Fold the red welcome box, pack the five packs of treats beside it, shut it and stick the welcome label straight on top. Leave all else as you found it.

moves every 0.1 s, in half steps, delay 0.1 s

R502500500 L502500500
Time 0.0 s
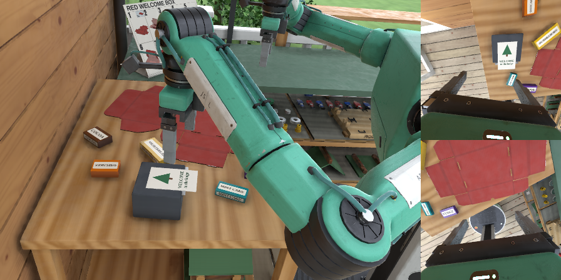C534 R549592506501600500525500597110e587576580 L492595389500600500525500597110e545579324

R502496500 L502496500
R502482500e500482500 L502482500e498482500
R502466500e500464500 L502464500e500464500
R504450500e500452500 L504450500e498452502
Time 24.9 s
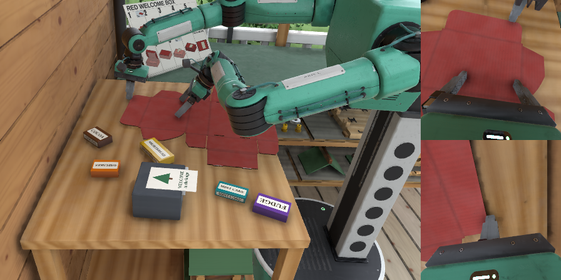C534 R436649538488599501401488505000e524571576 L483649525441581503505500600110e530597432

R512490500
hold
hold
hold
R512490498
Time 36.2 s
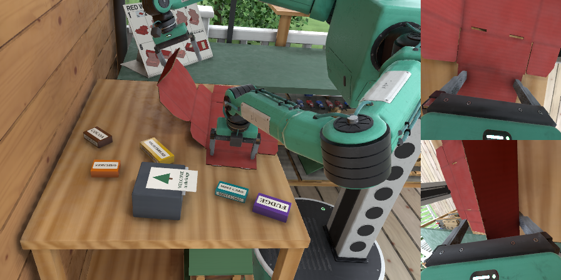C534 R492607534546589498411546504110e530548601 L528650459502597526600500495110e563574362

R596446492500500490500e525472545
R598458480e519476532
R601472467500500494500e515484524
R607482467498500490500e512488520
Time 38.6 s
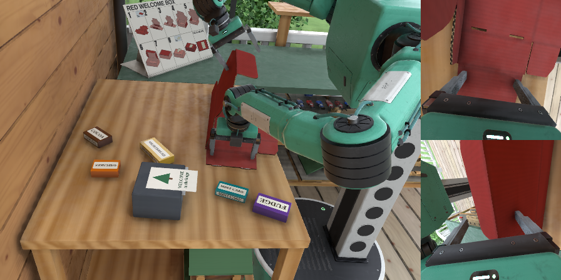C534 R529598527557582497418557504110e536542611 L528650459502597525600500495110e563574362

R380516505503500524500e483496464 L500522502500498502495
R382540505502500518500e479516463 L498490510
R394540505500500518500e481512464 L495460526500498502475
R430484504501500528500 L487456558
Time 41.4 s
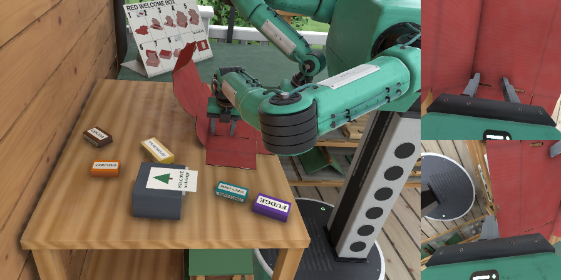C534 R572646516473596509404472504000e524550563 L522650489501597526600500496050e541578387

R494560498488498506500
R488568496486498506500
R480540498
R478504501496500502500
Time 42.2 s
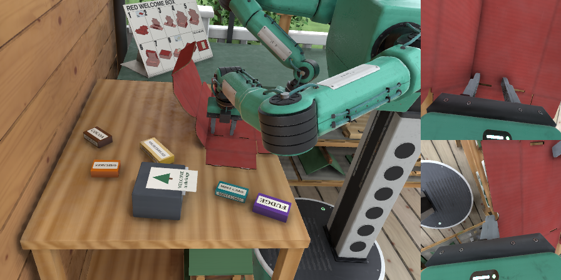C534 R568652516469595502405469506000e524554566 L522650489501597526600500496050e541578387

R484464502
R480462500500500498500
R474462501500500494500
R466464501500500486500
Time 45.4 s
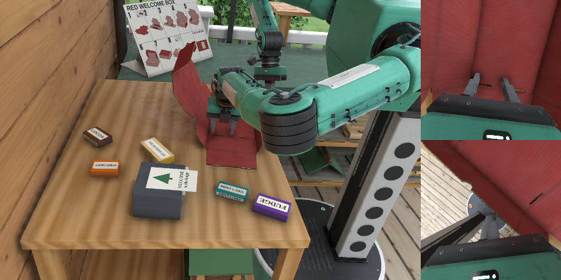C534 R565642534511591461438537569000e557556641 L521650489501597526600500497050e541578387

R499508554473556477500e649552606
R501512560475558479500e656540588
R504516562476558481500e666534574
R506520568477558479500e663526554
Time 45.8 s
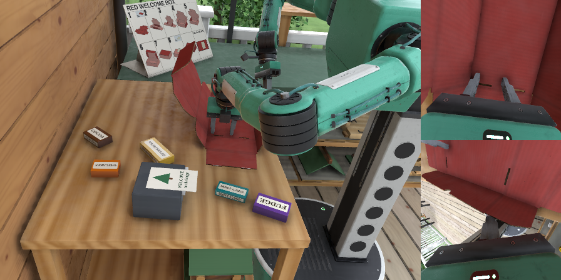C534 R565643546505581441477558578000e589565660 L521650489501597526600500497050e541578387

R506520568481554478500e643508536
R501514544490536486500
hold
hold
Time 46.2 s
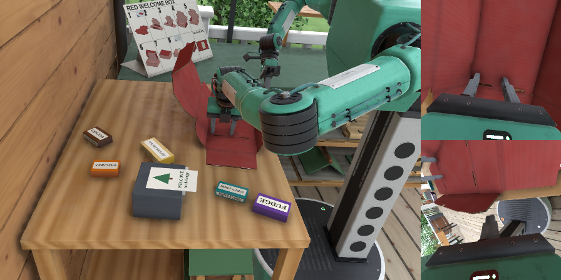C534 R566646556496575434504566575000e608566665 L521650490501597526600500497050e541578387

R500502498
hold
hold
R474508501498500498500
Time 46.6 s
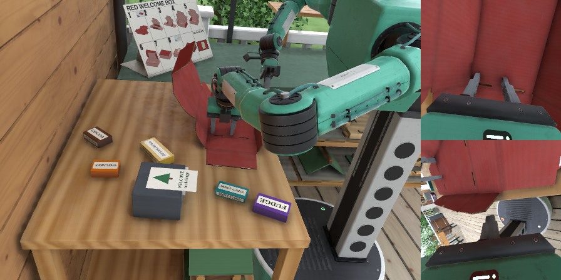C534 R566646556496575434503566575000e608566665 L521650490501597526600500497050e541578387

R450510503496500498500
R430504508492500500500
R426494508488500502500
R426486496
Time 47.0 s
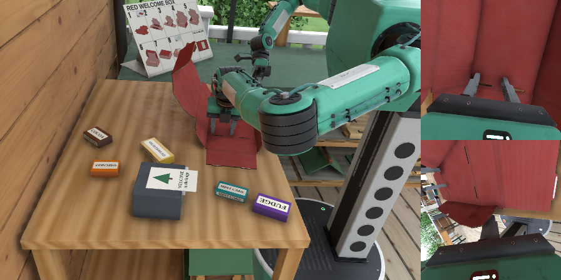C534 R554646557496572430504570572000e602567664 L521650490501597526600500497050e541578387

R429482478496500500500
R439482452e415494474
R452488435
R472494431
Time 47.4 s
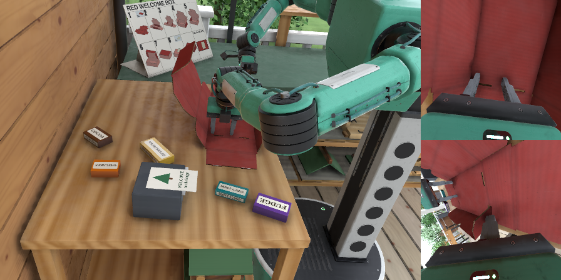C534 R541643549497571429503571571000e586566659 L521650490501597526600500497050e541578387

R492500434
R510504438
R523508441e447498473
R533512451e457498477
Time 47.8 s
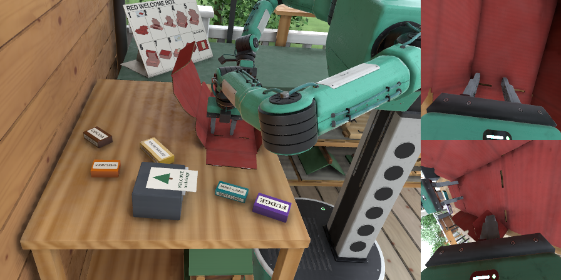C534 R542643536496571430503570571000e573566653 L521650490501597526600500497050e541578387

R537514461
R527512477
R510506496
R475494533
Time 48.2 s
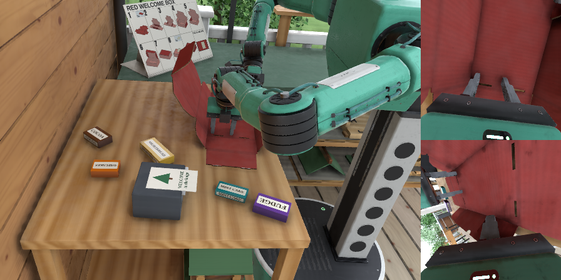C534 R547645531496571430503570571000e570567651 L521650490501597526600500497050e541578387

R452486563
R462488573
R490498566
R508504562
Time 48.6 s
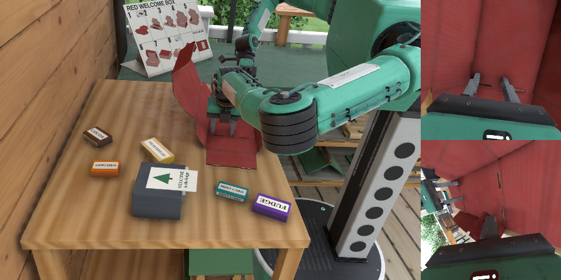C534 R541643544496571429503571571000e581565657 L521650490501597526600500497050e541578387

R506506562
R478506571
R446504577502500500500
R420502570504500500500
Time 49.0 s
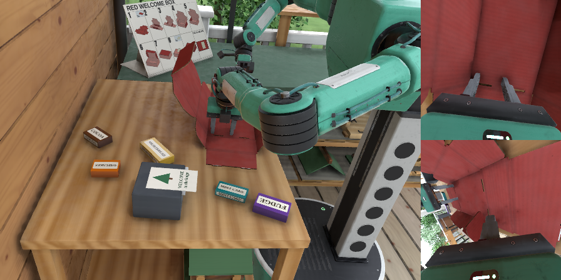C534 R537643559496571429503571571000e592566661 L521650490501597526600500497050e541578387

R407502556506500500500e470494491
R399502543506500500500e448490481
R401502530508500500500e441494477
R436502516
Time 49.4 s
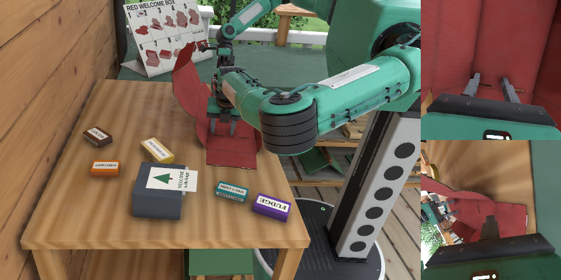C534 R517643569497573432503568573000e584564658 L521650490501597526600500497050e541578387

R474502505
L502528498500502502500
hold
hold
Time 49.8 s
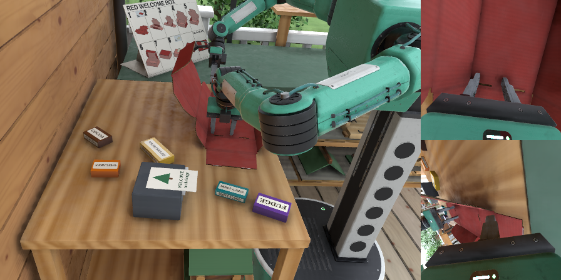C534 R514643569497574433503567574000e582565657 L521650490501597526600500496050e541578387

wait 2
R458506497502500500500
R422512488504500500500
R427522454
R466530429e433508460
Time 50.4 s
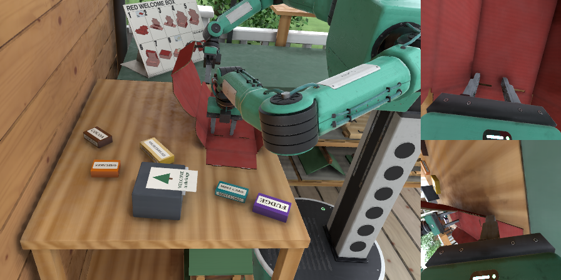C534 R503644568497575434503566575000e571566652 L521650490501597526600500496050e541578387

R527516445496506506500e494502496
R576496480492512512500e559494535
R588478492496516518500e575476544
R571470478504518520500e549464529
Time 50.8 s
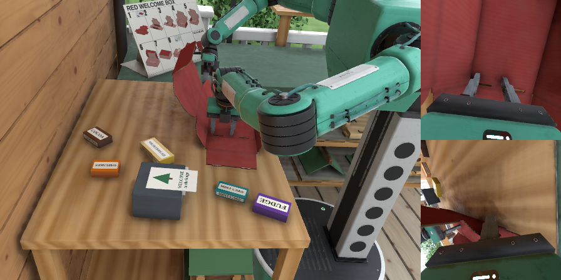C534 R511646559489573433504568573000e577564655 L521650490501597526600500496050e541578387

R543472463506516518500e520468511
R527482461506514516500e502488502
R521490461506512516500
R517492458506514516500
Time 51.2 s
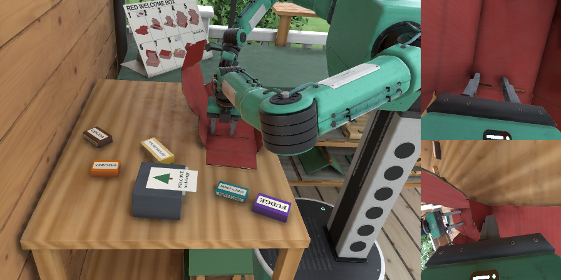C534 R519641552472574439503565576000e579561656 L521650490501597526600500496050e541578387

R509496444506514516500
R494502432506516518500
R478510433504514516500
R469516441502510514500e439546456
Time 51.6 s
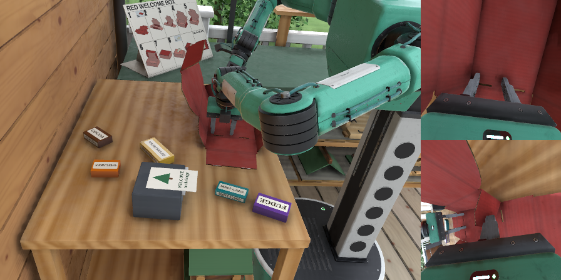C534 R520640540457573446504561579000e571571651 L521650490501597526600500496050e541578387

R463522457502506508500
R463524471
R476518485
R494508498
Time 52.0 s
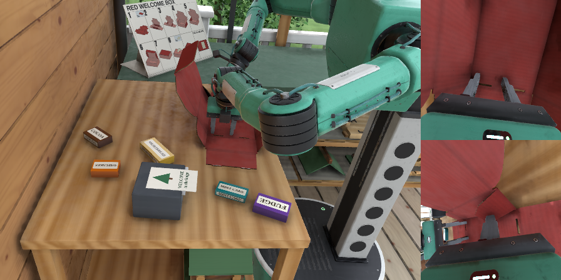C534 R513644532452571449504560580000e562576644 L521650490501597526600500496050e541578387

R525486527498496496500
R551472555498492490500
R542480569496486484500
R518496568494482480500
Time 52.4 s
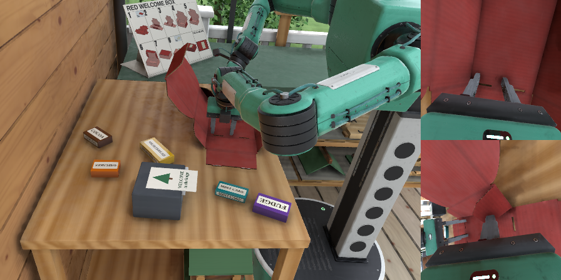C534 R519641539457572446504561579000e572568652 L521650490501597526600500496050e541578387

R497504560492484480500
R495504552492488484500
R495502544494490486500e524480511
R497502526
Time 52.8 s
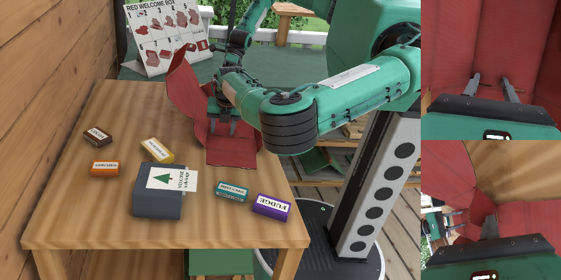C534 R519641551472573438503565576000e578558655 L521650490501597526600500496050e541578387

R498500508498496496500
R500502498
hold
hold
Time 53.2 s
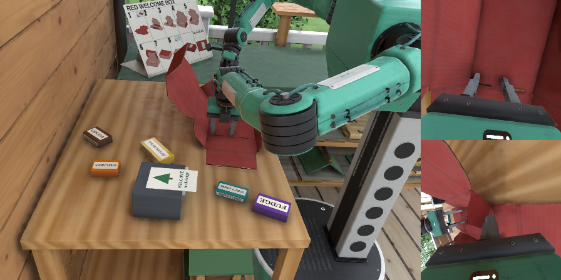C534 R519641553476573436503566575000e579559656 L521650490501597526600500496050e541578387

hold
R502502498
hold
hold
R502496504502500500500 L502522494500500500496
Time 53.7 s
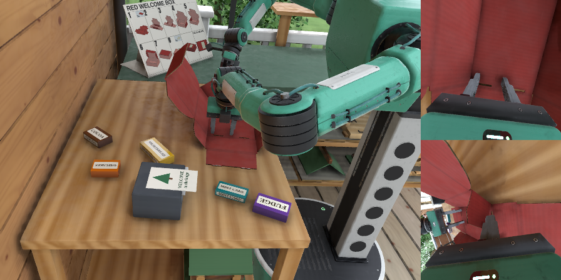C534 R519641553476573436503566575000e579559656 L521650490501597526600500496050e541578387

R509474528512500496500e532500515 L503494472498488500500
R517456558526498491500e553494523 L503468444494472498488
R530474577544496487500e538478517 L506458432492454498500
R540506587558494483500e508474502 L508472430490440496492
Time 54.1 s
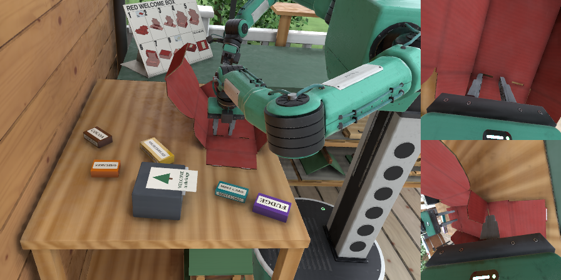C534 R523635563481584449505553585000e586557659 L522644481498597523599498515038e546574380

R542528591566494480500e488480494 L508492430490432494500
R540532591568496480500e478494491 L506498430490432492492
R540540583562496480500e464498483 L508494432490432492500
R536548573554496483500e460506481 L510496432488432494492
